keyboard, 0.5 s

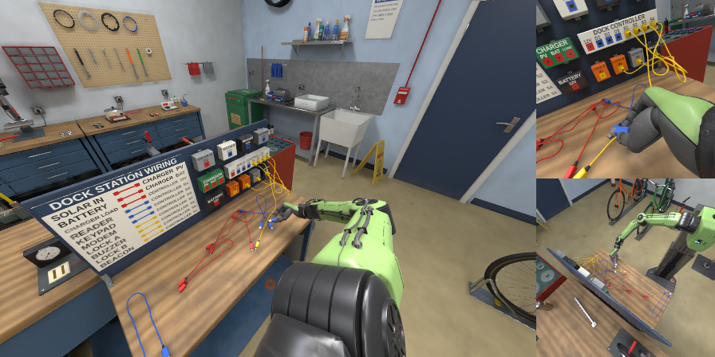R 37 660 587, -72 66 -20, -24 4 97, 2, tips 17 35 123, 16 60 125, 6 45 63, -10 43 56. Base. Head -60 36. Camera 742, 0 58 81, 100 0 0

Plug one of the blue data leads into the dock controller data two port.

> d33 f52 s48 i6 q6 l1 x2
